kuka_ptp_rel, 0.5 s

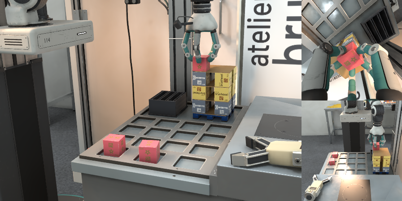R joints -26 37 95 1 48 -66, 571 255 217, 0 1 -100, -4 100 1, 51, tips 0 -35 147, 31 -10 147, 19 27 146, -18 27 146, -31 -10 147. Torso joints 694. Base. Camera 978 -974 446, -43 86 -28, 90 43 -4

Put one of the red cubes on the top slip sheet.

PTP_REL {A1 0.97, A2 -3.65, A3 0.82, A4 -0.01, A5 2.82, A6 -0.94}
GRIP(67.7)
SET_thumb({thumb_x 0.0, thumb_y -8.3, thumb_z 0.3})
SET_index({index_x 8.9, index_y -3.4, index_z 0.3})
SET_middle({middle_x 6.1, middle_y 8.1, middle_z 0.4})
SET_ring({ring_x -5.6, ring_y 6.8, ring_z 0.3})
SET_little({little_x -8.9, little_y -3.3, little_z 0.3})
